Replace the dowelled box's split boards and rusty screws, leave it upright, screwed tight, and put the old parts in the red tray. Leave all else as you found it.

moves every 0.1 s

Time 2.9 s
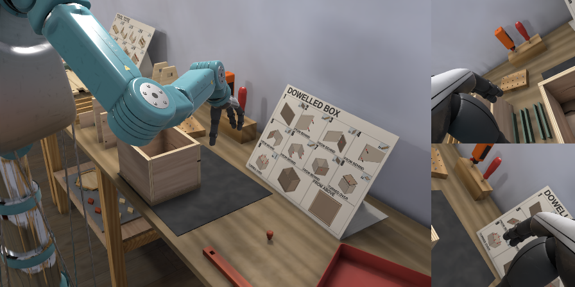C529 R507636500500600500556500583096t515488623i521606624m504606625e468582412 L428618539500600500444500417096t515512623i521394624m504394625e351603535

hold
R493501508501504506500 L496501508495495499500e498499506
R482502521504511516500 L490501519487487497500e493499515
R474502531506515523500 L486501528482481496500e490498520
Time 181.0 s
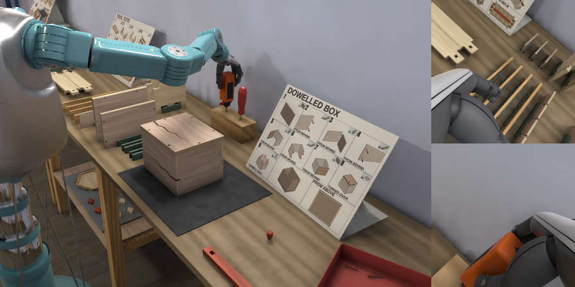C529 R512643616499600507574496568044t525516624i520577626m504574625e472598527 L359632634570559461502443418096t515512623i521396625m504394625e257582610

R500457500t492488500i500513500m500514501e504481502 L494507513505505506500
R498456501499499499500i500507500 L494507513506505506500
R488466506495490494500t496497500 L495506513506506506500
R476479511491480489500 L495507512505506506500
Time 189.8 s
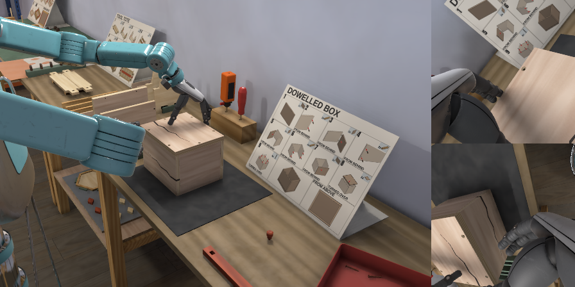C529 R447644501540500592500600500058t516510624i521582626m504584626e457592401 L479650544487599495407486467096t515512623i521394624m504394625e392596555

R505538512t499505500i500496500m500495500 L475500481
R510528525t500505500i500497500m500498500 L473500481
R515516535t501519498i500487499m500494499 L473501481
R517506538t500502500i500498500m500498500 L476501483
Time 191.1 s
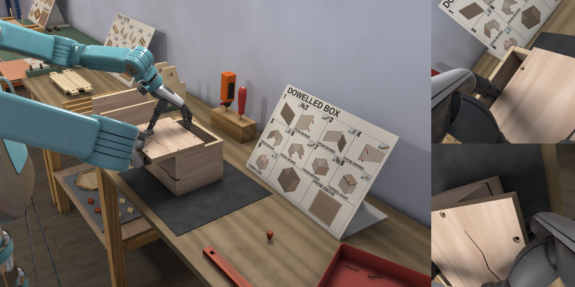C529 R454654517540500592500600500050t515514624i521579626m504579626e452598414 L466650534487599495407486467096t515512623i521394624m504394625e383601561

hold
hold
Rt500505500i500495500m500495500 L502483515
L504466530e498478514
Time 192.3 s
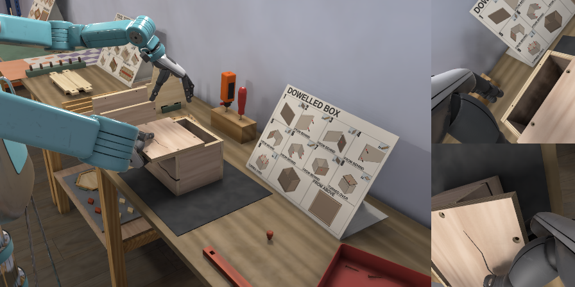C529 R454654517540500592500600500022t516525624i521563626m504562626e452599414 L466632550487599495407486467096t515512623i521396625m504394625e381591567

Rt500504500i500494500m500494500 L500500500
Rt500505500i500494500m500494500
Rt500505500i500494499m500499499
Rt499505500i500499499
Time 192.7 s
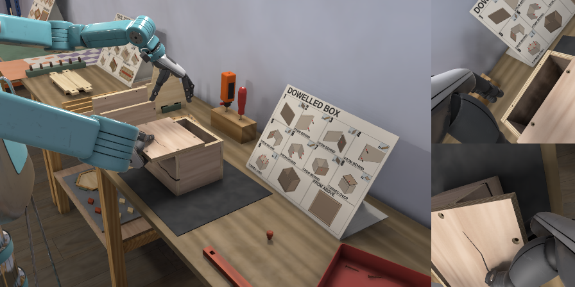C529 R454655517540500592500600500013t516530624i521558626m504559626e452599414 L466632550487599495406486467096t515512623i521396625m504394625e381591567

R501499500t499505500
R502496495500502500500t500510497i499491497m500495498 L500500500500501500500
R506488482500509500500t503525490i498479492m501488496 L500499501501504499500
R511479470500516501500t506537480i498470485m501483492 L499498501501506499500
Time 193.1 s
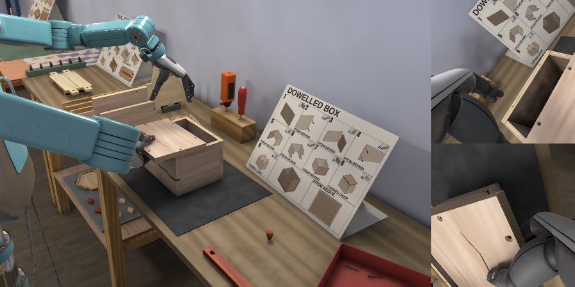C529 R456652512548501588499600500009t515533624i519557625m504557625e452598412 L466632550488599497405487471096t515512623i521396625m504394625e381591567

R513477464500519502500t506539478i499469484m501484492 L499497501501507499500
R513478464500520502500t506540478m501485493 L499497501502508499500
R513480464500520501500 L500497501502508498500
R513482465500520501500 L499497501501507498500
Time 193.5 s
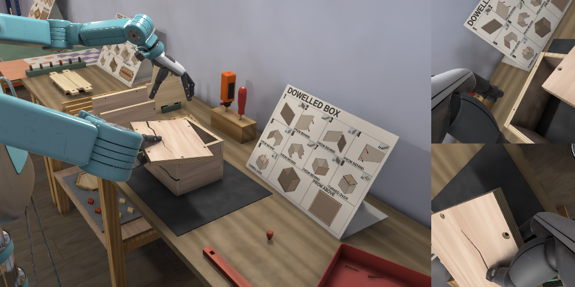C529 R462643496570503571496600499008t517534624i521557626m505557625e455596404 L466631551489599500402490481096t515512623i521396625m504394625e379590569

R514485466500520502500t504539478 L499498501501507499500
R514488466501519503500 L499498501501508499500
R513491467501519504500 L500497502501508499500
R513493468501519504500 L499497501501508499500
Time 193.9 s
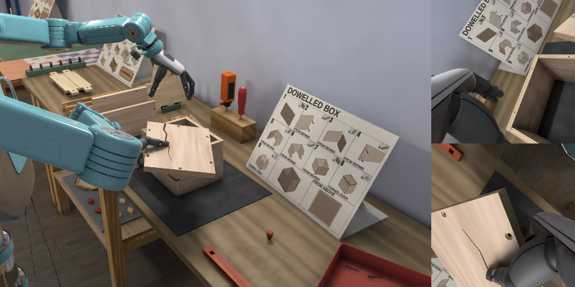C529 R468639480587508549490600501008t517534624i521558626m506557625e455596398 L466630551491600503401491492096t515512623i521396625m504394625e378590570

R513493469501519504500 L499497501502507498500
R513493469501519505500 L499498501501507498500
R513494468501519505500 L499498502501507499500
R513494468501519504500e501496488 L499497502501508499500
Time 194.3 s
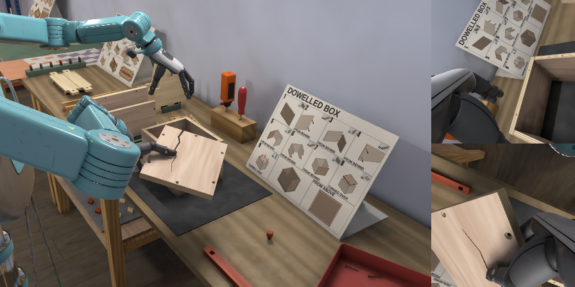C529 R474637466596514524484598506008t517534624i521558626m506557625e455596392 L466629552493600506400493503096t515512623i521396625m504394625e376589571

R513493470502519504500 L500497501501508499500
R513493471503519505500 L500497501502507499500
R513494471504518505500 L499498501502507498500
R513494471504518505500 L499497501501508498500
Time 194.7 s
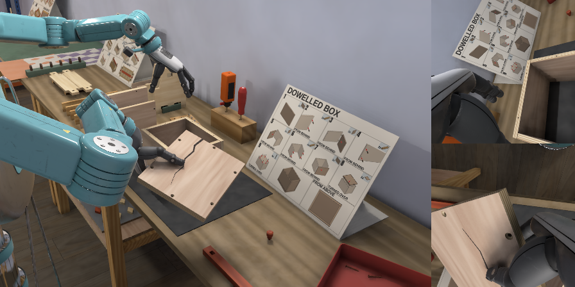C529 R479635452598521499479597516008t517534624i521558626m506557625e455595386 L466628552497600509401495514096t515512623i521396625m504394625e375589571

R513494471504518505500t502539479i498469483 L499497501501508499500
R513494472504518505500 L499497502501508499500
R514494472504518504500 L499498502501507499500
R513494471504518504500 L499498501501507499500
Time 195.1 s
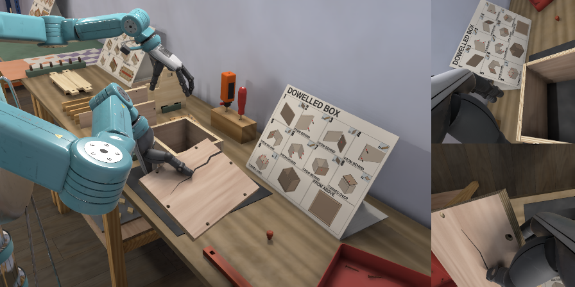C529 R485633440592529476477593528008t517534624i521557626m506557625e455593379 L465626553499599510403497525096t515512623i521396625m504394625e374588572

R513494471505518504500 L499498501501508499500
R514494471505518503500 L499497501502508498500
R514494471505518502500 L499497502502507498500
R514494471506518502500 L499498502501507499500
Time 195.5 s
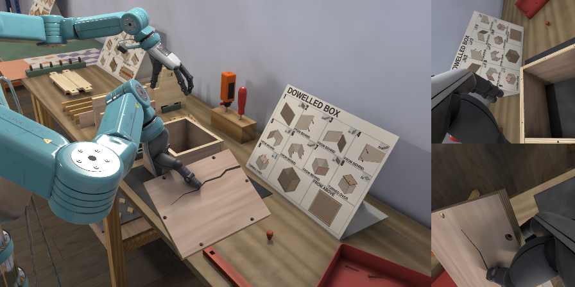C529 R490631426581537455482590540008t517534624i521557626m506557625e453591372 L465625554503599513406498535096t515512623i521396625m504394625e373588573

R514494471506518502500 L499498502501508499500
R514494471506518502500 L499497501501508499500
R514494470506518502500 L499497501501507499500
R514493470506518501500 L499497502501507499500
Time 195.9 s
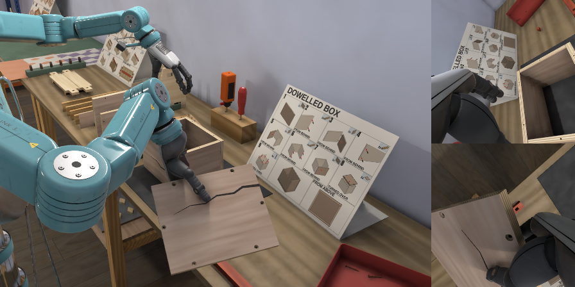C529 R496629413566544439491585552008t517534624i521557626m506557625e451589365 L465624554506599514411499545096t515512623i521396625m504394625e373587573

R515493470506518501500 L499498502501508498500
R515494469506518501500 L499498502502508498500
R515494468505518500500 L499498501502507499500
R516493467505518499500 L499497501501507499500
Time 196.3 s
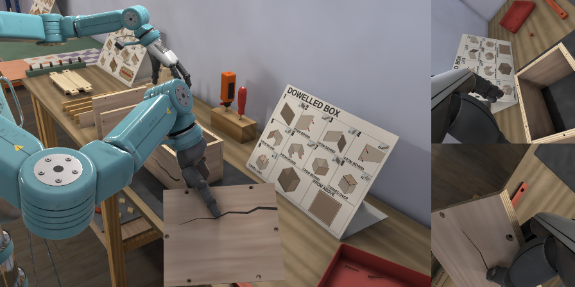C529 R501627399548551428505580560008t517534624i521557626m506557626e449587358 L465623555509598515417500555096t515512623i521396625m504394625e372587573

R516493467505518498500 L499497501501508499500
R516493467505519498500e496491489 L499498502501508499500
R516494467505519499500e497491491 L499498502501508499500
R516493466504518499500 L499498502501507499500
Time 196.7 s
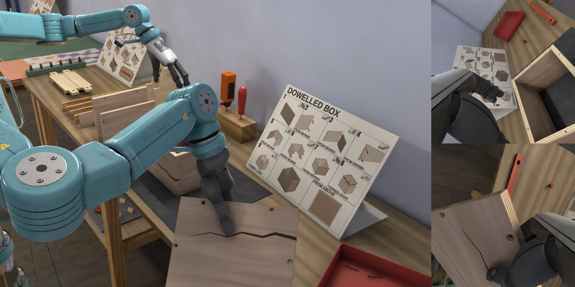C529 R507625385528556422524575562008t517534624i521557626m506557626e447583354 L465622556513598515424500565096t515512623i521396625m504394625e372587573

R516493465503518499500 L499497501502507498500e500497501
R516493464503519498500 L499497501502508498500
R517493464502519498500 L499498502501508499500
R517493463501519498500 L499498502501507499500
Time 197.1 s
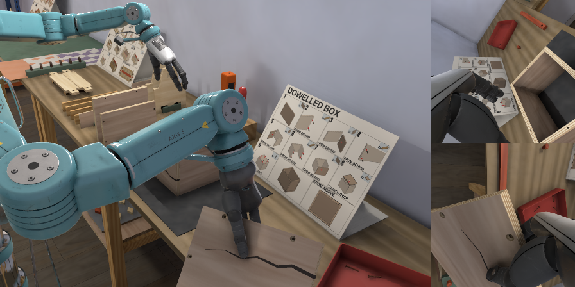C529 R514622369507559420542571556008t517534624i521557626m506557626e446581352 L465621557517597516431500573096t515512623i521396625m504394625e372586573

R518493463501519498500 L499498502501507499500
R518493463501518498500 L499497502501508499500
R518493463501518498500 L499497501501508499500
R515494466501516499500 L499498501501507499500
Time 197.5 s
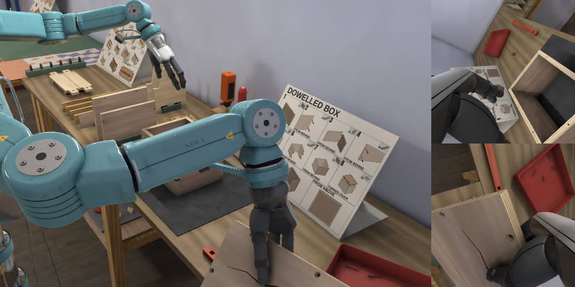C529 R520620353486561422557569544008t517534624i521557626m506557626e449579355 L464620557520597515440500580096t515512623i521396625m504394625e373586573

R509496481500509499500
R503498495499503499500
hold
R499499501
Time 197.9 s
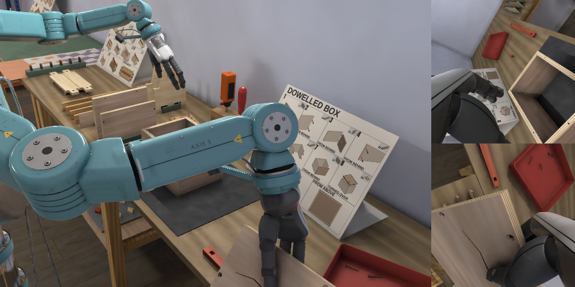C529 R521619350482561423560569541008t517534624i521557626m506557626e450578357 L464620557521597515441500581096t515512623i521396625m504394625e373586573

L500500501
hold
R500499501500500501500 B501499502
B506493512
